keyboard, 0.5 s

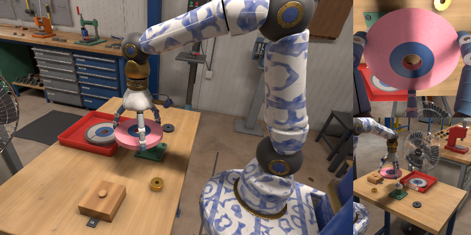R -90 358 489, 0 100 -1, -69 -1 -72, 142, tips 0 -80 147, 69 39 147, -68 39 147. Base. Camera 503, 4 52 85, 100 -8 0

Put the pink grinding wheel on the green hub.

> d29 f18 w66 x14 index 0 2 0
